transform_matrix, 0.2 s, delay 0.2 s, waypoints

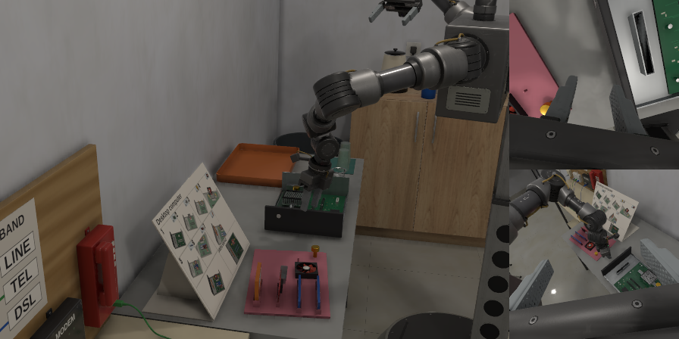R 331 25 668, 26 83 -50, 95 -30 -1, 110. L 453 342 126, 19 0 -98, -31 -95 -6, 42. Base. Camera -127 1975 893, 40 -85 -35, -90 -43 1
right matrix: 0.158 0.953 0.257 0.331 0.474 -0.301 0.827 0.025 0.866 -0.009 -0.499 0.668; gripper: 0.110
left matrix: 0.931 -0.311 0.189 0.453 -0.317 -0.948 0.000 0.342 0.179 -0.060 -0.982 0.126; gripper: 0.042
base: 0.000 0.000 0.000

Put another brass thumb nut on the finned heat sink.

right matrix: 0.157 0.953 0.257 0.331 0.474 -0.302 0.828 0.024 0.867 -0.008 -0.499 0.668
left matrix: 0.974 0.228 0.015 0.410 0.228 -0.974 0.007 0.416 0.016 -0.003 -1.000 0.118
base: 0.001 0.000 -0.001
